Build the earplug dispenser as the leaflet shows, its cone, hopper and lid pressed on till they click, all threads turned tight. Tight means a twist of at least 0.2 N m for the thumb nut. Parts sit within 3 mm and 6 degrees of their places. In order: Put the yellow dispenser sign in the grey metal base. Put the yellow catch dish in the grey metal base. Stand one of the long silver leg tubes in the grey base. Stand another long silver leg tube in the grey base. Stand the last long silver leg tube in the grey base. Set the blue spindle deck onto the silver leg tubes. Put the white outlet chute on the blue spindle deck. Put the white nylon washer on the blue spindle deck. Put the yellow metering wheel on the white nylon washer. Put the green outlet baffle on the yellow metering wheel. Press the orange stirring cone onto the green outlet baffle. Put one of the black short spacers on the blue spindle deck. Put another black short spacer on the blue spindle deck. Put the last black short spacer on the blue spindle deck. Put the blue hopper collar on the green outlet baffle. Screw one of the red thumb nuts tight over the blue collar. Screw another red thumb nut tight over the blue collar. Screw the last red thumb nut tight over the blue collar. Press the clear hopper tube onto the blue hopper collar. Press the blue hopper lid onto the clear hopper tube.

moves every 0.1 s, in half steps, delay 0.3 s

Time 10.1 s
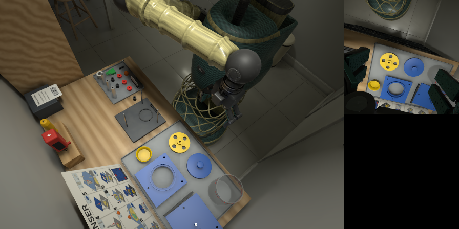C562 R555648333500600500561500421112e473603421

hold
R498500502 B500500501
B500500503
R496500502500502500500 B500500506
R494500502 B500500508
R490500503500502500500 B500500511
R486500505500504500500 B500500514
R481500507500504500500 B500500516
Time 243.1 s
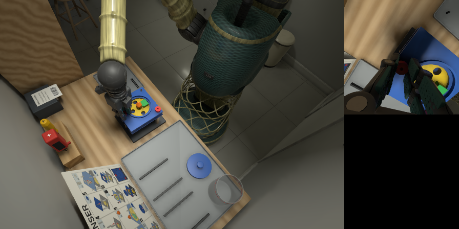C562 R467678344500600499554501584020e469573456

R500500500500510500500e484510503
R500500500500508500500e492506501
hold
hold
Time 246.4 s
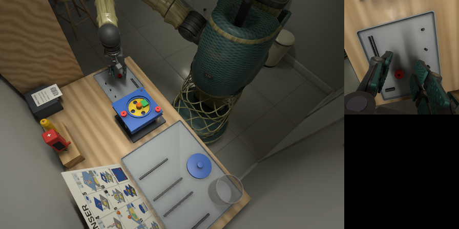C562 R451698412500600499403500475044e432637531

R497516516502484500500
hold
hold
R502498498500500502500
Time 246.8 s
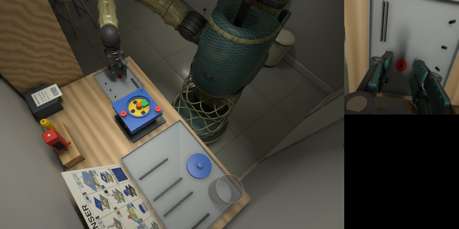C562 R449705419501600500413500450044e432649538

hold
R500498500500500500500
R500500500500500500492
R500508500
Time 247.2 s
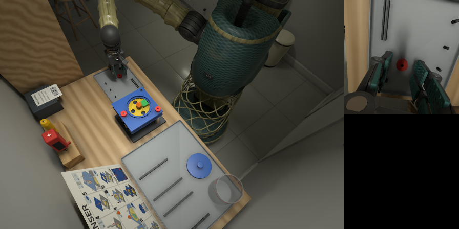C562 R450705419500600500413500450044e432649538

R498514500
R498518500
R500520500
R502518500
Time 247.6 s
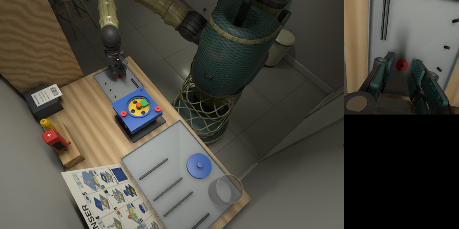C562 R449706419500600500413500450036e432649538

R502512500
R502506500
hold
hold
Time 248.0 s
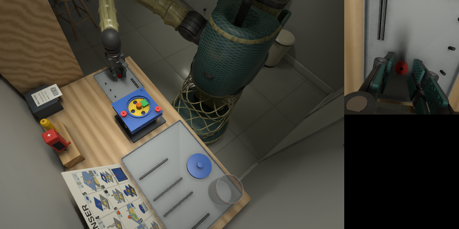C562 R449710419500600500413500450036e432651538

R500498498500498500477
hold
R502500500
R502500500
hold
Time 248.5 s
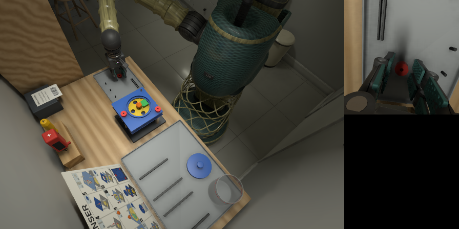C562 R449710419500600500414500449028e432650538

R502500500500500500492
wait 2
R500490500
R502478496502498500500
R513466485502478500500
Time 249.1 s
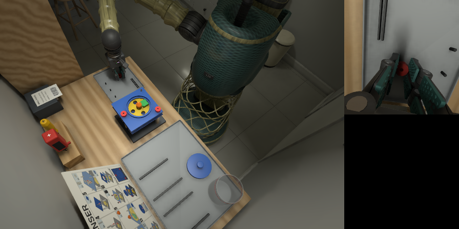C562 R449710419500600500414500449020e432651538

R524460470500452500500e494458468
R533454458500432498500e493446453
R540452451500418498500e496432444
R542448447498412500500
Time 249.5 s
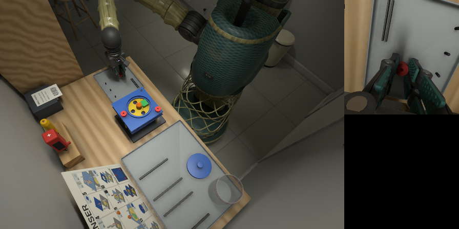C562 R452704416500600500424500434020e432644534

R544446447498410500500
R544446449500410498500
R542448447500412498500
R542450445498412498500
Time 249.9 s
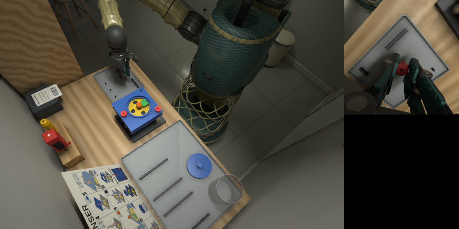C562 R461693404500600500480500402020e431629521

R544452447498412500500
R544456447498410500500
R544462447500410498500
R542470447500412498500
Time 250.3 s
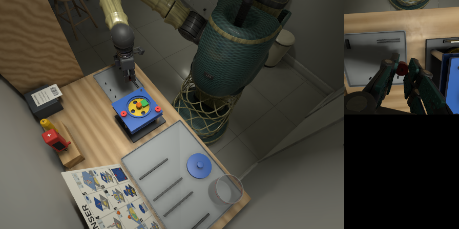C562 R470681393500600500546500411020e432618507

R540478449498414498500
R535488456498424500500
R528496468500442500500
R515500483500468500500
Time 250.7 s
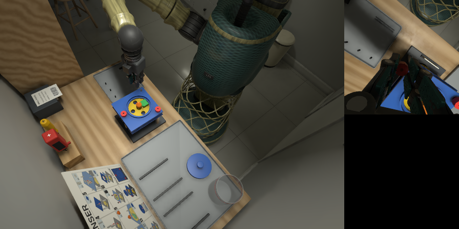C562 R479675381501600500591500460020e432613492

R504502494
hold
hold
R502500498500500500500
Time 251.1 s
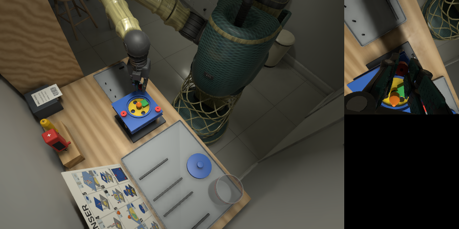C562 R483674376500600500599500486020e432612485

hold
R500500500
R500504500
R500508500
